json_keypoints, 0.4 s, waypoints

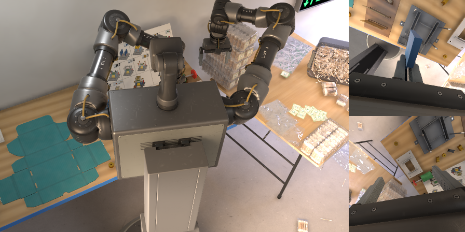R 509 -303 354, 0 0 -100, 0 100 0, 110. L 370 -87 287, 1 0 -100, 50 -86 1, 9. Base. Camera -753 179 1557, 62 -16 -77, -18 -98 5
{"right": {"points": [508.1, -302.7, 473.9, 508.6, -367.9, 354.0, 508.7, -237.9, 353.8]}, "left": {"points": [369.7, -87.0, 406.8, 377.8, -99.9, 286.9, 363.2, -74.7, 286.8]}, "base": [0.0, 0.0, 0.000]}

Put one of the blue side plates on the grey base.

{"right": {"points": [511.6, -305.3, 471.7, 511.4, -370.3, 351.7, 511.6, -240.3, 351.7]}, "left": {"points": [374.0, -89.4, 405.5, 378.9, -98.0, 285.4, 368.6, -80.3, 285.5]}, "base": [96.0, -6.7, -0.141]}
